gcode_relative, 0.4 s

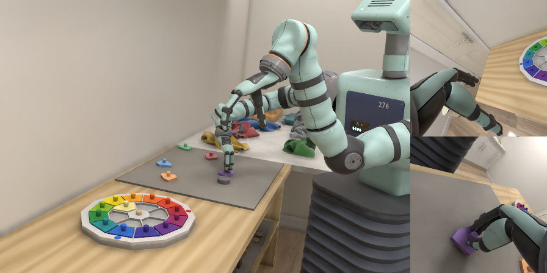R 264 -450 34, 0 -1 -100, 38 92 -1, 13, tips 13 26 105, 21 50 106, 6 53 106. L 575 52 327, 0 0 -100, -100 0 0, 81, tips 13 10 103, 18 -89 104, 3 -89 105. Base. Camera 1074 733 504, -50 -83 -24, -87 50 8

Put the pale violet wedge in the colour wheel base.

T1 G91 G1 X-1.1 Y0.2 Z-3.8 A0.0 B0.0 C0.0 S0.0
T1 M100 (thumb) 1.0 5.6 -1.6
T1 M100 (index) -0.8 -4.3 -1.4
T1 M100 (middle) -0.9 -3.5 -1.5
